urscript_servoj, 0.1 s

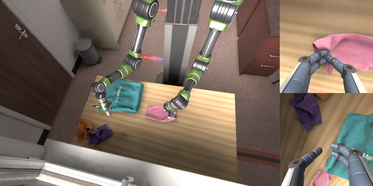R joints 26 26 86 34 -84 128, 636 -422 944, 7 0 -100, -86 -50 -6, 20, tips 0 -19 145, 12 18 147, -12 18 147. L joints -19 15 87 32 -90 112, 535 18 844, 0 11 -99, -1 -99 -11, 0, tips 0 5 146, 12 -4 147, -12 -4 147. Torso joints 648. Base. Camera 951 5 2022, -41 -19 -89, -21 97 -11
servoj([0.4592, 0.4586, 1.5012, 0.5957, -1.4715, 2.2344]) # right
rq_move(214) # right
set_thumb([0.000, -0.019, 0.145]) # right
set_index([0.012, 0.018, 0.147]) # right
set_middle([-0.012, 0.018, 0.147]) # right
servoj([-0.3318, 0.2694, 1.5193, 0.5566, -1.5759, 1.9587]) # left
rq_move(255) # left
set_thumb([0.000, 0.005, 0.146]) # left
set_index([0.012, -0.004, 0.147]) # left
set_middle([-0.012, -0.004, 0.147]) # left
set_torso([0.648])
set_base([0.000, 0.000, 0.0000])

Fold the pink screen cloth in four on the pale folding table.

set_thumb([0.000, -0.020, 0.146]) # right
set_middle([-0.012, 0.019, 0.147]) # right
servoj([-0.3853, 0.3028, 1.5335, 0.5010, -1.6115, 2.0269]) # left
set_thumb([0.000, -0.028, 0.124]) # left
set_index([0.012, 0.020, 0.132]) # left
set_middle([-0.012, 0.021, 0.133]) # left
